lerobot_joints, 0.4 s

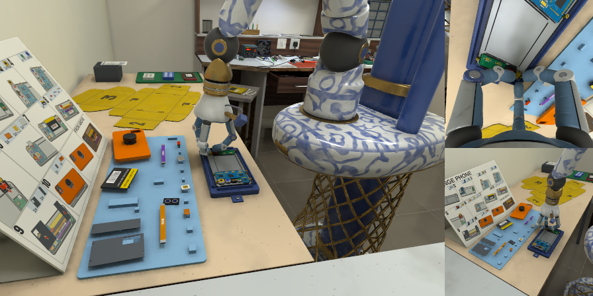R joints -21 25 -25 133 30 21 -19, 410 -6 26, 9 0 -100, 98 -17 9, 14, tips 0 -15 132, 13 8 133, -13 8 133. Torso joints 505. Base. Camera 616 563 360, -35 -81 -47, -93 37 5
{"j1.pos": -21.1, "j2.pos": 25.3, "j3.pos": -24.6, "j4.pos": 133.4, "j5.pos": 30.1, "j6.pos": 20.8, "j7.pos": -19.1, "grip.pos": 10, "thumb_x.pos": 0.0, "thumb_y.pos": -14.9, "thumb_z.pos": 132.5, "index_x.pos": 13.1, "index_y.pos": 7.5, "index_z.pos": 132.8, "middle_x.pos": -13.3, "middle_y.pos": 7.7, "middle_z.pos": 132.8, "t1.pos": 504.5, "forward.pos": 0.0, "left.pos": 0.0, "turn_left.pos": 0.0}

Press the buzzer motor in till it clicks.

{"j1.pos": -22.5, "j2.pos": 26.0, "j3.pos": -26.3, "j4.pos": 131.8, "j5.pos": 28.3, "j6.pos": 24.1, "j7.pos": -17.3, "grip.pos": 1, "thumb_x.pos": 0.0, "thumb_y.pos": -8.2, "thumb_z.pos": 132.5, "index_x.pos": 7.0, "index_y.pos": 4.0, "index_z.pos": 132.9, "middle_x.pos": -7.1, "middle_y.pos": 4.0, "middle_z.pos": 132.9, "t1.pos": 504.5, "forward.pos": 0.1, "left.pos": -0.1, "turn_left.pos": 0.0}
